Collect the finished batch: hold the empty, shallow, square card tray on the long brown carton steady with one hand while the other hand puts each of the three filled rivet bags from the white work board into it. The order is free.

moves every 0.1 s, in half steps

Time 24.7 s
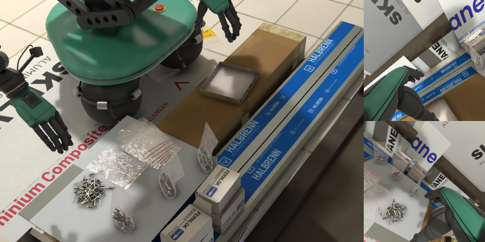C544 R404729481501600500581500442096t515488623i521606624m504606625r487607622l472604602e365610534 L509717567500600500419500559096t515512623i521394624m504394625r487393622l472396602e496665669

Lr500501500
R515502503500496500500t500506501i500494501m500494500r500494500l500496502 L502506508500504500500t500494501i500506501m500506500r500506500l500504502
R537506511498490500500t500511501i500489501m500488500r500488500l500491504 L504516518500512498500t500489501i500511501m500512500r500512500l500509504
R565510517496482503500t500511501i500488501m500488500r500488500 L506526529502522498500t500488501i500512501m500512500r500512500l500508504
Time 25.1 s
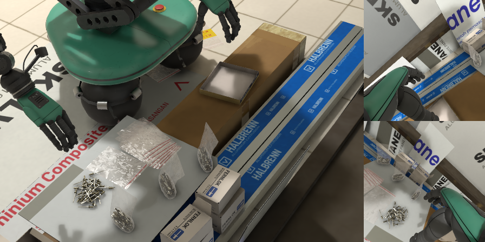C544 R408730482500600500583500444091t515494624i521599625m504600625r488601622l472600604e366611533 L510719569500600500421500562091t515506624i521401625m504400625r488399622l472400604e497664671

R588516522496476503500t500512500i500488500m500488500r500488500 L508534537502530498500t500487500i500512500m500512500r500512500
R603518523496472503500t500512500i500489500m500488500r500488500l501495503 L511540543502534498500t500488500i500511500m500512500r500512500l500505503
R608518526496470503500t500512500i500489500m500488500r500488500l501491503 L511544545502536498500t500488500i500511500m500512500r500512500l501510503
R606518527496472503500t500505500i500499500m500499500r500494500l500490503 L511542545502536498500t500487500i500511500m500512500r500512500l501510502
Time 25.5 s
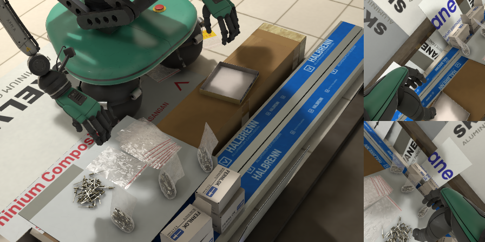C544 R428734487498600497592501462061t515508624i521584626m504585625r488585622l473592608e372615527 L512727578503600501439501579061t515491624i521416626m504415625r488415622l472409609e505661681

R601516526496472503500t501516499i500493500m500497500r500496500l500491501 L511540543502534498500t500489500i500511500m500512500r500512500l500510501
R595514523496474503500t500503500i500497500m500497500 L510538539500532498500t500490500i500511500m500511500r500511500l499506499
R586512521496476503500t500508499i500494499 L510536537500528498500t500493500i500506500m500505500r500505500
R580512520496478503500t499495500i500500499 L509532535502526498500t500498500i500504500m500504500r500503500l500507499e538480516
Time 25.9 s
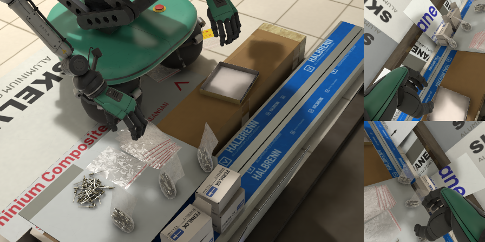C544 R450738493496600493598503482047t515518624i521579625m504581625r488581622l473583609e383619519 L514736587505600501461501592035t515478624i521429626m504428625r488428622l473421609e512657688

R578512520498478500500i500501500 L507530533502526498500m500501500l500503500
R580514522498478500500 L509532535502526498500t500494499i500505499m500503499l500505500
R580514522496476503500 L509532535502528498500t500498500i500501500m500501500r500501500l500502500
R585514523496474503500 L510536539502532498500t500494499i500503499m500502500l500503500
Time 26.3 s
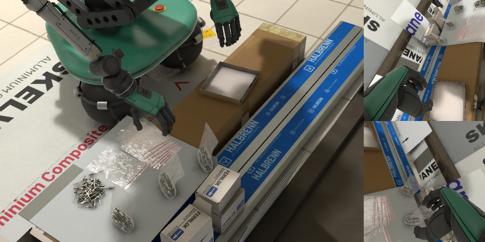C544 R467741497495599490600504498052t515513624i521580625m504581625r488581622l473583609e397623512 L516743594507600501482501598029t515475624i521432625m504430625r488429622l473426609e519653691

R590514522496472503500 L511540541502534498500t500501500i500498500m500499500
R597518525496472503500 L509542545502534498500
R603520523496476503500 L509542543502536498500m500499500
R603520525496480503500 L508536537502536498500
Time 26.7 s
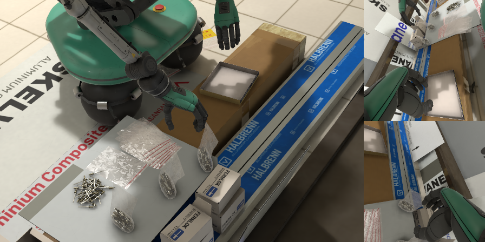C544 R488746502496599487598506517052t515513624i521580625m504581625r488581622l473583609e418626508 L519752603510600500508499600031t515475624i521430625m504430625r488430622l473428609e526649691

R597518523496480503500 L509532531502534498500
R576514519496482503500 L509534531502530500500
R552510514496488501500 L509542533502528498500
R526504509498494500500 L508558539502528498500
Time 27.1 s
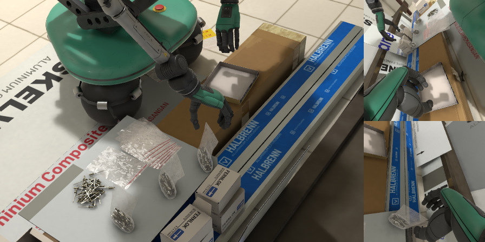C544 R503749506496599484596509528052t515513624i521580625m504581625r488581622l473583609e437628509 L520761610511599498530498595031t515476624i521430625m504430625r488430622l473428609e533646686

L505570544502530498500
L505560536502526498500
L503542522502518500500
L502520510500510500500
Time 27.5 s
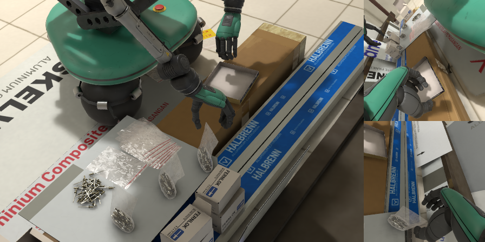C544 R503749506496599484596509528052t515513624i521580625m504581625r488581622l473583609e438628510 L522772616512599497545497589031t515476624i521430625m504430625r488430622l473428609e534649677

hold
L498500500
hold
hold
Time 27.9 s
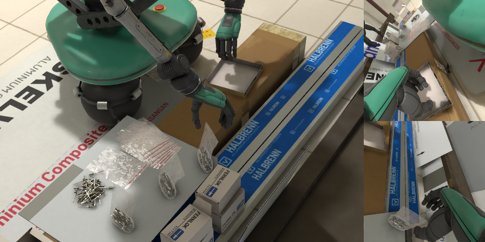C544 R503749506496599484596509528052t515513624i521580625m504581625r488581622l473583609e438628510 L522773616512599497546497589031t515476624i521430625m504430625r488430622l473428609e533649676

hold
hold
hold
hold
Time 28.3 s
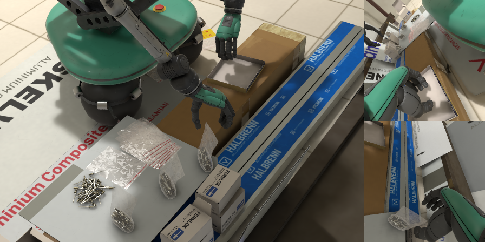C544 R503749506496599484596509528052t515513624i521580625m504581625r488581622l473583609e438628510 L521773616512599497546497589031t515476624i521430625m504430625r488430622l473428609e533649676

R498516502493498497500 L506502519502500500500
R498534502489496494500 L514504538504500501500
R496544503484496493500 L521508551505500503500
R494544499482496494500t500503500i500497500m500497500r500497500l500497500 L524510554505500503500
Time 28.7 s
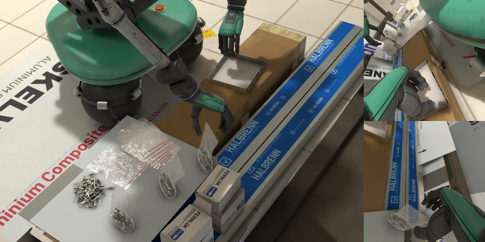C544 R503755506499597477595508530052t515513624i521580625m504581625r488581622l473583609e435635514 L524774623511599499546495589031t515476624i521430625m504430625r488430622l473428609e534648678

R487546499487498497500t500508500i500492500m500491500r500492500l500491500 L518516547
R483542495t500512500i500488500m500488500r500488500l500487500 L511524532502502502500
R483536495t500511500i500488500m500488500r500488500l500488500 L505532515
R483530495t500510500i500488500m500487500r500488500l500488500 L501534504t500498500i500502500m500502500r500503500l500503500
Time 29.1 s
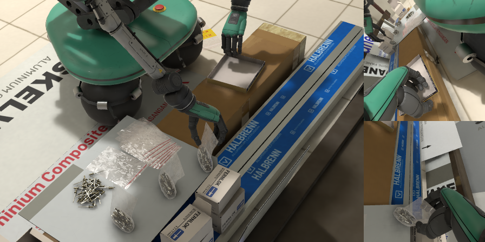C544 R500765504501596472595508530028t515525624i521567626m504567626r488568622l472569609e434645522 L527780630509600501547495588031t515476624i521430625m504430625r488430622l473428609e532650676

R489518498t500509500i500488500m500488500r500488500l500489500 L498528500t500496500i500504500m500505500r500505500l500505500
R496506501t500510500i500494500m500494500r500494500l500495500 L500520500r500505500
Rt500504500m500499499r500494500l500495500 L500512500t500497500i500504500m500505500r500505500l500505500
Rt501504499i500496499m500497499r500493500l500493500 Lt500497500i500504500m500504500
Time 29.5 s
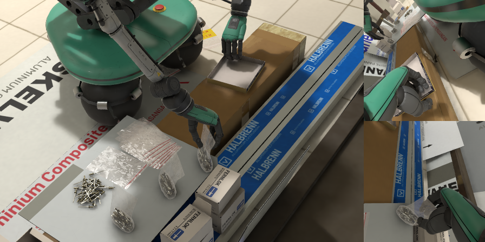C544 R499766504501596472595508530011t515534624i521559626m504559625r487558622l472560609e434647525 L527784630509600501547495588022t515472624i521435625m504436625r488436622l473434610e527654671

Rt500501500i500498500m500498500r500498500l500498500 Lt500497500i500504500
Rt500501500m500501500r500498499l500498500 Lt500499500i500501500m500501500r500504500l500504500
Rt500506499i500497499m500500499r500498500l500499500 Lt500494498i500502499m500502499r500505500l500505500
Rt500503500i500495500m500495500r500495500l500495500 Lt500497500i500504500m500505500l500505500
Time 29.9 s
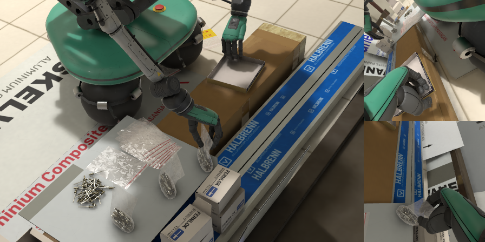C544 R499766504501596472595508530007t515536624i521557625m504559625r487555622l472557609e434647525 L527784630510600501547494588016t516469624i521438625m504438625r488440622l473438610e527654671

Rt500504500i500495500m500496500r500495500l500495500 Li500503500r500505500l500506500
Rt500502501i500496501m500496501r500494500l501494500 Lt499499502i500503501r500505500l500506500
Rt500504500i500494499m500495500r500495500 Lt500498500i500504500m500505500r500505500l500506500
Rt500505500i500493498 Lt500496500i500504500m500505500r500505500
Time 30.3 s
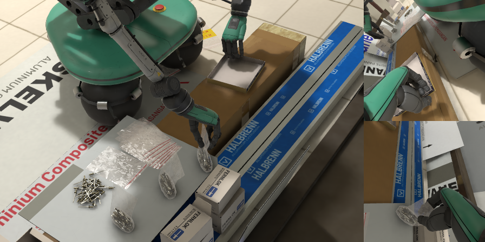C544 R499766504501596472595508530001t515537625i521553626m504553626r487548622l473550609e434647525 L527784630510600501547494588007t515465624i521443625m504444625r488446622l472446610e527654671

Rt500507500m500494500 Lt500494500i500505500m500505500
Rt500505499i499496499m500498499l500499500 Lt500496500i500505500m500504500
Rt501512496i499493498m500496498 Lt500495500i500505500m500503500
Rt502518493i498489496m501495497 Lt500496498i500501499m500501499l500503500
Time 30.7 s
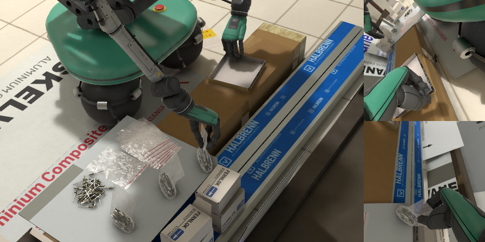C544 R499766504501596472595508530000t515538626i521552626m504550625r487547622l473549609e434647525 L527784630510600501547494588000t515462625i521448626m504448626r488449622l472447610e527654671

Rt502521493i499488496m501495498 Lt501491496i500503498m500502498r500502499
Lt501486494i499505497m500503498
Rm500496498 Lr500502499
Lt501489496i499506497
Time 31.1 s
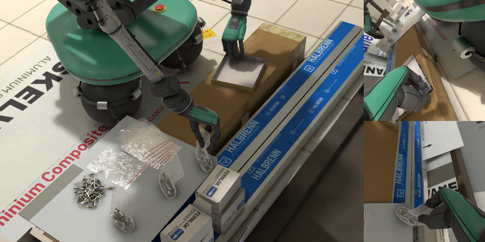C544 R499766504501596472595508530000t513539625i523553626m504551626r487547622l473549609e434647525 L527784630510600501547494588000t515460623i520447625m504448625r487450621l472450610e527654671

Ri497487495m500492496
Rt503519493
hold
hold
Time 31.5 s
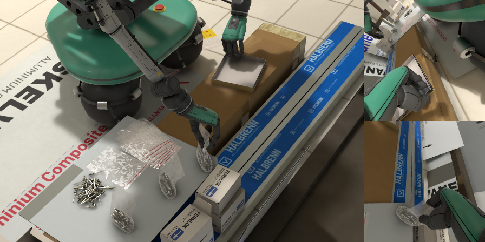C544 R499766504501596472595508530000t512539625i522553626m503551627r487547622l473549609e434647525 L527784630510600501547494588000t515460623i520447624m504448625r487450621l472450610e527654671

hold
hold
hold
hold
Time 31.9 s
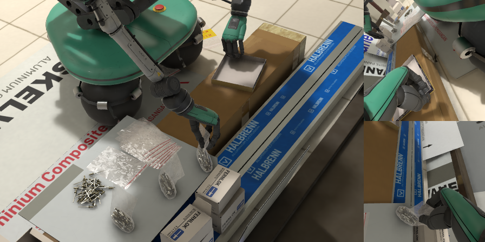C544 R499766504501596472595508530000t512540625i521553626m503552627r487547622l473549609e434647525 L527784630510600501547494588000t515460623i520447624m504448625r487450621l472450610e527654671

hold
hold
R500482500 L498498502500502500500
R500466500 L498498502500506500500
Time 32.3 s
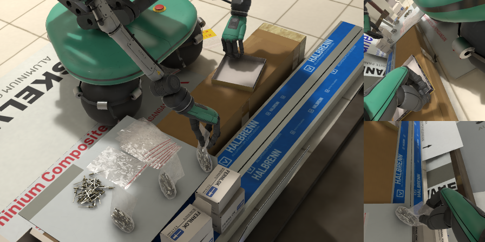C544 R499764504501596471595508530000t512540625i521552626m503552627r487547622l473549609e433646524 L527784631509600501548494587000t515460623i520447624m504448625r487450621l472450610e528654671

R500452498 L500498500500512500500
R498450500 L500500500500514500500
R498454500 L500500500500512500500t500490497
R498466502 L498500500500508500500
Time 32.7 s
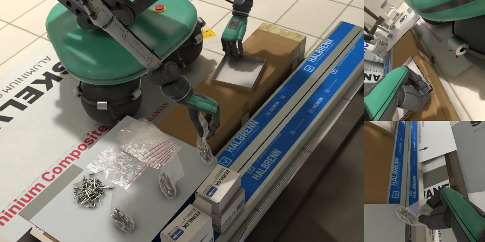C544 R499755504501596471595508530000t514539625i521553626m504549626r487547622l473549609e429638515 L527784631510600500556494583000t515460623i520447624m504449625r487451621l472450610e528654669

R500480502 L500498500500504500500
hold
hold
R498498500
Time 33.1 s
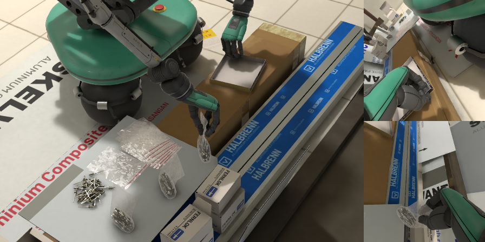C544 R499753504501596472595508530000t513538625i521553626m504550626r487547622l473549609e428636514 L527784631510600500557495582000t515459624i520446624m504449625r487451621l472450610e528654669

hold
hold
hold
L498500500i500507498m500504498
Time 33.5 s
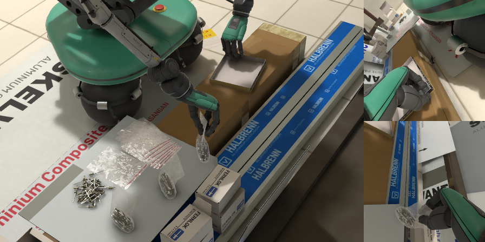C544 R499753504501596472595508530000t512538625i521553626m504550626r487547622l473549609e428636514 L527784631510600500557494582000t515459624i520446624m504449625r487451621l472450610e528654669

hold
hold
hold
hold
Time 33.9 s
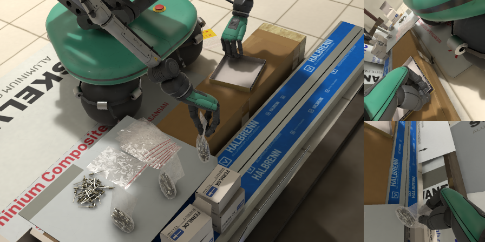C544 R499753504501596472595508530000t513538625i521553626m504550626r487547622l473549609e428636514 L527784631509600500557494582000t515460624i521447625m503449625r487451621l472450610e528654669

hold
hold
Lt499489496i500508497m501504498l500501500
hold
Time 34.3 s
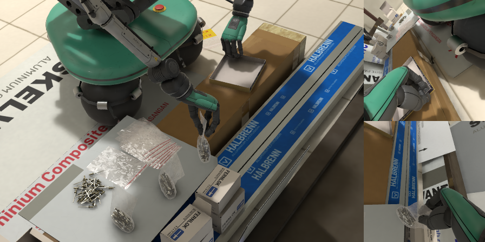C544 R499753504501596472595508530000t513538625i521552626m504550626r487547622l473549609e428636514 L527784631509600500557494582000t515460624i521447625m504449625r487451621l472450610e528654669

hold
hold
hold
hold
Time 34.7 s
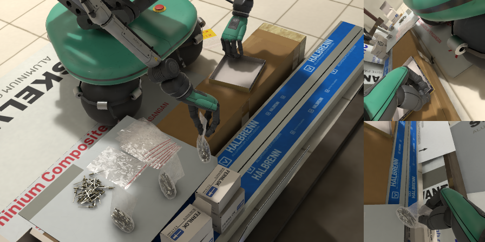C544 R499753504501596472595508530000t513538625i521552626m504550626r487547622l473549609e428636514 L527784630510600500557494582000t515460624i521447625m504449625r487451621l472451610e528654669

hold
hold
hold
hold
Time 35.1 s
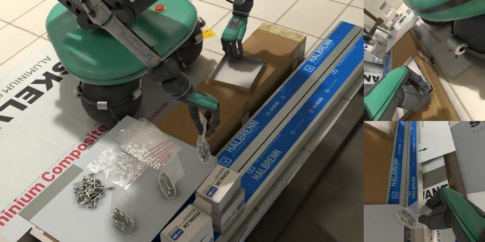C544 R499753504501596472595508530000t513539625i521552626m504550626r487547622l473549609e428636514 L527784631510600500557494582000t515460624i521447625m504449625r487451621l472451610e528654669

hold
hold
hold
hold
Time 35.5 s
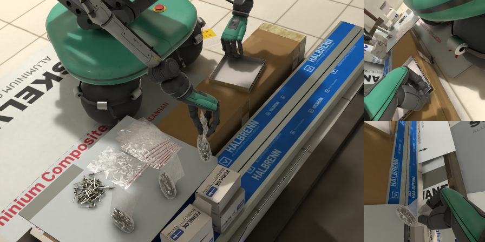C544 R499753504501596472595508530000t515538626i521553626m504549625r487547622l473549609e428636514 L527784631510600500557494582000t515460624i521447625m504449625r487451621l472451610e528654669

hold
hold
hold
hold
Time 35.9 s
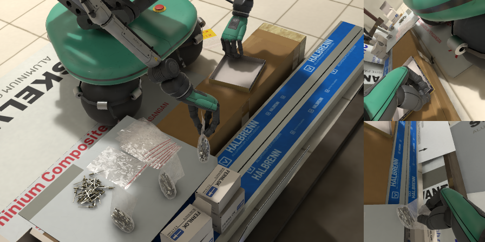C544 R499753504501596472595508530000t516538626i521553626m504548625r487547622l473549609e428636514 L527784631510600500557494582000t515460624i521447625m504449625r487451621l472451610e528654669

hold
hold
hold
hold
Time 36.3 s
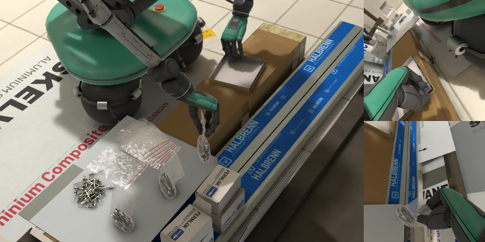C544 R499753504501596472595508530000t516538626i521553626m504548625r487547622l473549609e428636514 L527784631510600500557494582000t515460624i521447625m504449625r487451621l472451610e528654669

hold
hold
hold
hold
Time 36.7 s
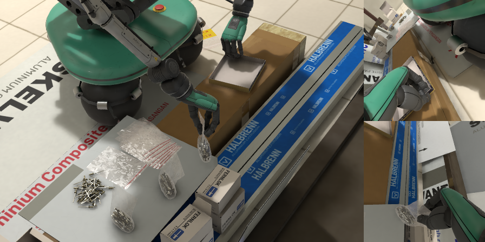C544 R499753504501596472595508530000t516538626i521554626m504548625r487547622l473549609e428636514 L527784631510600500557494582000t515460624i521447625m504449625r487451621l472451610e528654669

hold
hold
hold
hold
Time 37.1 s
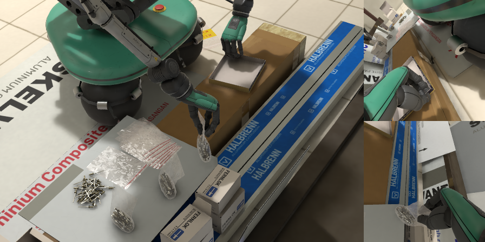C544 R499753504501596472595508530000t515538626i521554626m504549626r487547622l473549609e428636514 L527784631510600500557494582000t515460624i521447625m504449625r487451621l472451610e528654669

hold
hold
hold
hold
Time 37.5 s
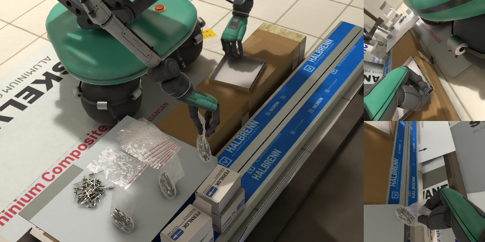C544 R499753504501596472595508530000t515538626i521554626m504549626r487547622l473549609e428636514 L527784631510600500557494582000t515460624i521447625m504449625r487451621l472451610e528654669

hold
R506498519500496500500
R515496542500490498500
R522494565500486498500
